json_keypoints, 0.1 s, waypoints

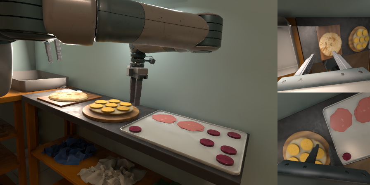R 579 -280 77, 0 1 -100, -69 -73 0, 42. L 684 292 225, -6 -27 -96, -21 -94 27, 80. Base. Camera -198 -564 307, 92 32 -22, 34 -94 8
{"right": {"points": [579.2, -281.0, 196.8, 600.4, -257.9, 76.9, 557.8, -302.9, 76.7]}, "left": {"points": [690.9, 323.9, 340.0, 673.6, 245.1, 238.1, 694.5, 339.1, 211.0]}, "base": [0.0, 0.0, 0.000]}

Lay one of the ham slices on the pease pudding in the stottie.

{"right": {"points": [612.7, -353.7, 186.6, 625.5, -329.7, 66.6, 600.3, -377.6, 66.6]}, "left": {"points": [691.2, 323.0, 340.2, 673.4, 244.6, 238.1, 694.7, 338.5, 211.2]}, "base": [0.7, -0.2, 0.001]}
